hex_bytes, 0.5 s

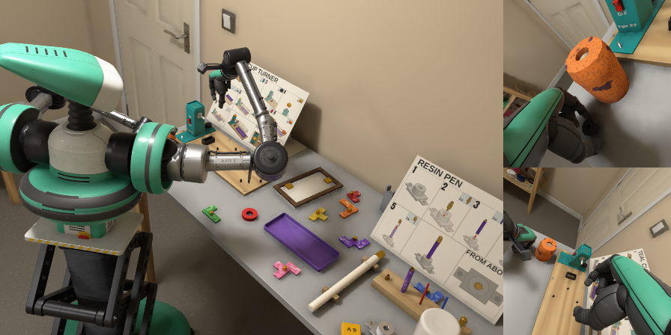R -66 760 1345, 1 100 0, -45 0 89, 23, tips 15 21 124, 15 73 125, 6 43 74, -10 41 66, -21 39 60. L -320 1052 1402, 0 100 -1, 23 -1 -97, 21, tips 16 -21 124, 15 -72 126, 6 -43 74, -10 -40 66, -22 -39 60. Base. Camera 1068, 4 61 79, 100 -6 0

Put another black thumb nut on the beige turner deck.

800800800800800800C36800800800800800800800800800800800800800800800800800800800800800FFF7FB7D5800802855802800800800800800800800800800800800800
